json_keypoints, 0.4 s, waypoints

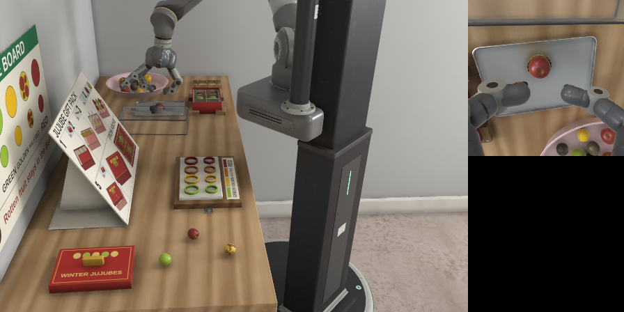R 604 74 86, 10 9 -99, 76 63 14, 32, tips 0 -29 158, 30 125 157, 0 26 160, -30 125 157. Base. Camera -710 1179 738, 57 -67 -47, -75 -66 2
{"arm": {"points": [591.3, 63.4, 204.4, 584.2, 57.7, 82.0, 623.7, 90.5, 89.1], "thumb": [0.0, -28.9, 158.0], "index": [30.3, 124.8, 156.7], "middle": [0.0, 26.2, 160.3], "ring": [-30.3, 124.8, 156.9]}, "base": [0.0, 0.0, 0.000]}

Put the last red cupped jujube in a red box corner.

{"arm": {"points": [591.2, 63.8, 149.5, 584.0, 58.1, 27.1, 623.7, 91.0, 34.3], "thumb": [0.0, -29.1, 158.0], "index": [30.3, 124.8, 156.6], "middle": [0.0, 26.3, 160.3], "ring": [-30.3, 124.8, 157.1]}, "base": [-0.1, 0.0, 0.000]}
